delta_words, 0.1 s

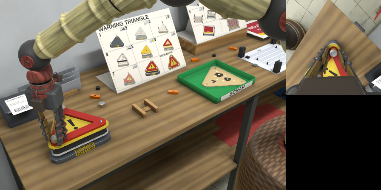R -283 611 696, 1 100 0, -98 1 21, 33. Base. Camera 709, -1 55 83, 100 1 0

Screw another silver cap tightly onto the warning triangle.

R left 1 ccw 6 close 16 B500500500
